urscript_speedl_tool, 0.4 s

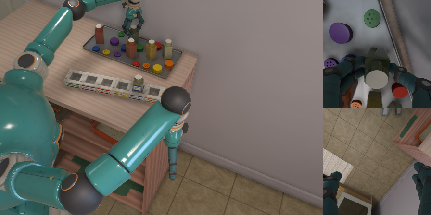R 80 797 506, 0 100 0, -20 0 98, 126, tips 0 -75 146, 12 74 147, -12 74 147. L -65 992 1357, 0 100 0, 76 0 65, 38, tips 0 28 145, 12 -28 147, -12 -28 146. Base. Camera 1947, 6 76 65, 100 -8 0

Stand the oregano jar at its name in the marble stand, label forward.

speedl(in_tool([0.000, 0.000, 0.000, 0.00, 0.00, 0.00]), a=5) # right
rq_move(0) # right
set_thumb([0.000, 0.000, 0.000]) # right
set_index([0.000, 0.000, 0.000]) # right
set_middle([0.000, 0.000, 0.000]) # right
speedl(in_tool([0.000, 0.000, -0.007, 0.00, 0.00, 0.00]), a=5) # left
rq_move(209) # left
set_thumb([0.000, -0.011, -0.003]) # left
set_index([0.000, 0.011, -0.003]) # left
set_middle([0.000, 0.009, -0.004]) # left
set_base([0.000, 0.000, 0.000])
